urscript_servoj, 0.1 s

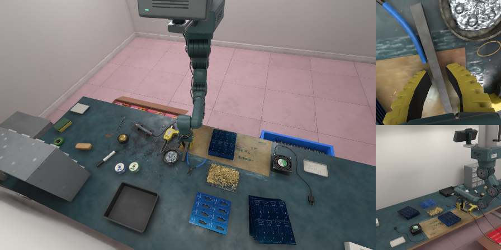R joints -15 -32 49 86 0 -103 7, 293 17 7, 0 0 -100, 14 -99 0, 29. Torso joints 274. Base. Camera 784 280 913, -56 -27 -78, -37 93 -6
servoj([-0.2660, -0.5620, 0.8539, 1.5048, 0.0007, -1.7977, 0.1248])
rq_move(175)
set_torso([0.274])
set_base([0.000, 0.000, 0.0000])

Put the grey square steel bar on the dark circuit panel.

servoj([-0.2659, -0.5608, 0.8539, 1.5038, 0.0007, -1.7978, 0.1248])
rq_move(255)
